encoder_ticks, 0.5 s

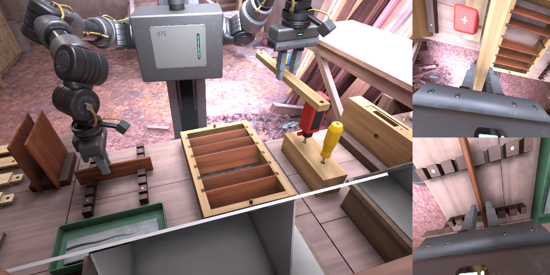R joints 114 12 -125 68 -71 33 42, 638 -202 58, 0 1 -100, 98 20 0, 21. L joints 146 23 -137 86 -77 51 150, 530 301 253, 0 0 -100, 21 -98 0, 25. Torso joints 552. Base. Camera 1103 71 530, -77 2 -64, 5 100 -3
3350,2189,626,2822,1238,2422,2528,21,3708,2305,487,3031,1171,2626,3749,25,552,0,0,2048

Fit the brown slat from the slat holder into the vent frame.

3342,2192,630,2828,1243,2411,2534,0,3709,2305,487,3030,1171,2626,3749,0,552,0,0,2048
